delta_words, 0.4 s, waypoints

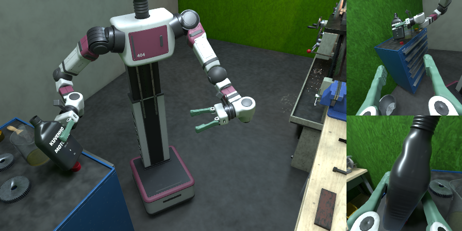R -472 667 683, -8 9 -99, -91 39 11, 55. L 55 694 786, -97 18 -14, -14 0 99, 88. Camera 1789, -3 64 77, 100 5 0

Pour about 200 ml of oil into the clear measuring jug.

R left 9 down 4 near 89 tipaway 2 tipleft 13 close 10 L right 1 tipaway 0
